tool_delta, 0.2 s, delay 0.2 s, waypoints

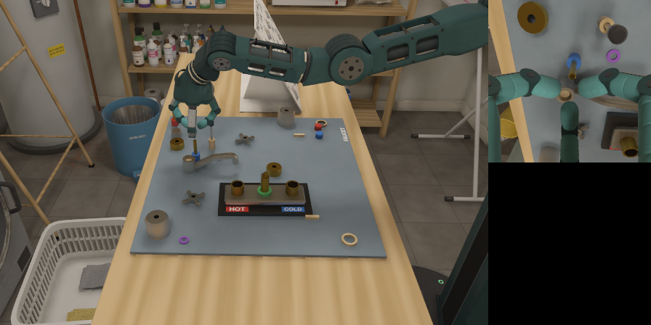R -120 580 911, -8 100 5, 86 9 -49, 20, tips 0 -18 136, 16 9 137, -16 9 137. Base. Camera 680, 0 60 80, 100 -1 0

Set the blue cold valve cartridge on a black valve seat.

R500502517499500500501t500500500i500500500m500500500
